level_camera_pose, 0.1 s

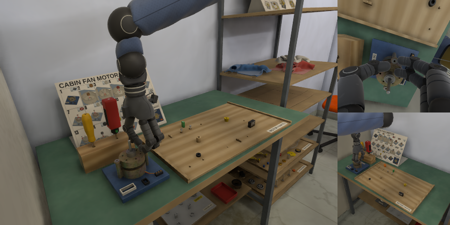R -107 351 563, 0 100 0, 74 0 -67, 11, tips 0 -19 159, 15 17 161, -15 12 159. Base. Camera 445, -3 39 92, 100 7 0
R473588391500600500574500433011t500500500i500500500m500500500 B500500500

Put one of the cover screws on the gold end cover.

R475584393500600500574500433012t500501500m500503501
